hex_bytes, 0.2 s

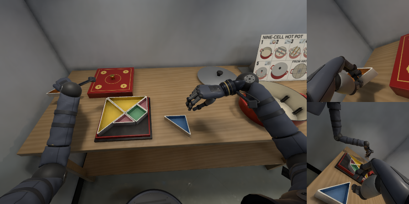R 173 423 348, -46 89 -3, -88 -46 -5, 13, tips 15 33 124, 23 61 125, 6 61 125, -10 40 66, -21 39 59. L -454 465 506, -33 89 32, 65 46 -61, 0, tips 15 -39 124, 23 -53 126, 6 -53 126, -10 -43 56, -22 -42 51. Base. Camera 559, 0 74 67, 100 0 0

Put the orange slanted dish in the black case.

800800800800800800DD58008008008008008008008008008008008008008008008418CE6F080B7EF807FFF800800800800800800800800800800800800800800800800800800
